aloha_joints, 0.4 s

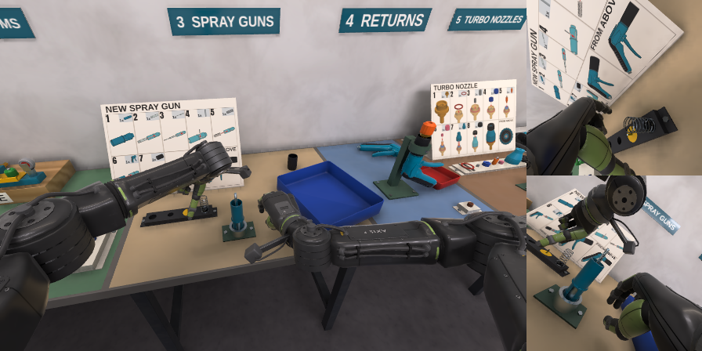R joints 71 46 -92 122 -2 -70 89, 537 -115 838, 56 7 -83, 82 11 56, 18, tips 15 30 124, 23 63 125, 7 63 125, -10 40 66, -22 39 60. L joints 87 5 -92 58 44 -93 58, 636 100 839, -10 44 -89, -97 -24 -1, 71, tips 15 12 123, 15 -105 124, 7 -44 74, -10 -40 66, -21 -39 59. Torso joints 298. Base. Head -11 35. Camera 109 -19 1284, 80 -16 -58, -20 -98 0
[1.516, 0.084, -1.603, 1.010, 0.769, -1.619, 1.018, 0.74, 0.015, 0.012, 0.123, 0.015, -0.105, 0.124, 0.007, -0.044, 0.074, -0.010, -0.040, 0.066, -0.021, -0.039, 0.059, 1.246, 0.802, -1.610, 2.136, -0.026, -1.213, 1.552, 0.19, 0.015, 0.030, 0.124, 0.023, 0.063, 0.125, 0.007, 0.063, 0.125, -0.010, 0.040, 0.066, -0.022, 0.039, 0.060, 0.298, 0.000, 0.000, 0.000, -0.199, 0.620]

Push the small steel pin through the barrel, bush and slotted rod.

[1.516, 0.084, -1.603, 1.010, 0.769, -1.619, 1.018, 0.37, 0.015, -0.013, 0.111, 0.016, -0.078, 0.108, 0.007, -0.044, 0.074, -0.010, -0.040, 0.066, -0.021, -0.039, 0.060, 1.246, 0.801, -1.610, 2.135, -0.027, -1.213, 1.552, 0.19, 0.015, 0.030, 0.124, 0.024, 0.063, 0.125, 0.007, 0.064, 0.125, -0.010, 0.040, 0.066, -0.022, 0.039, 0.060, 0.299, 0.000, 0.000, 0.000, -0.198, 0.620]
